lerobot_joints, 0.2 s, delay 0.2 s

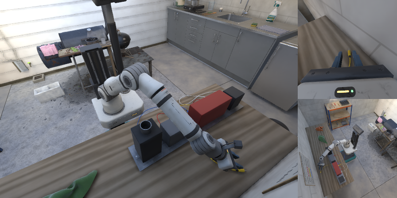R joints -16 45 74 64 33 -85, 790 327 981, 46 64 -62, 81 -58 0, 32. Torso joints 441. Base. Camera 817 -99 1596, -64 34 -69, 50 86 -4
{"j1.pos": -16.4, "j2.pos": 45.4, "j3.pos": 73.5, "j4.pos": 63.9, "j5.pos": 32.7, "j6.pos": -85.5, "grip.pos": 29, "t1.pos": 440.8, "forward.pos": 0.0, "left.pos": 0.0, "turn_left.pos": 0.0}

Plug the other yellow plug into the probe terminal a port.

{"j1.pos": -17.6, "j2.pos": 52.5, "j3.pos": 66.9, "j4.pos": 64.2, "j5.pos": 31.6, "j6.pos": -85.1, "grip.pos": 29, "t1.pos": 440.8, "forward.pos": 0.0, "left.pos": 0.0, "turn_left.pos": 0.0}
